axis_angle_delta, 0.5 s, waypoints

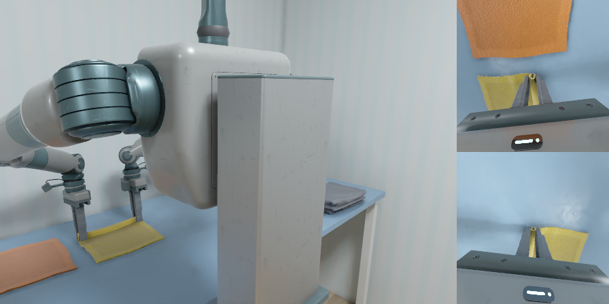R 656 -136 21, -15 0 -99, -99 1 15, 13. L 654 84 21, -15 0 -99, 99 0 -15, 19. Base. Camera -443 455 563, 69 -69 -22, -71 -71 1

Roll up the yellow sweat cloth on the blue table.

right position: 0.2 0.0 0.3; rotation: 0.09 -0.99 0.06 2.5; gripper: 0.7
left position: 0.3 0.0 0.3; rotation: 0.09 -1.00 -0.01 2.5; gripper: 0.7
base: -0.1 0.0 0.0
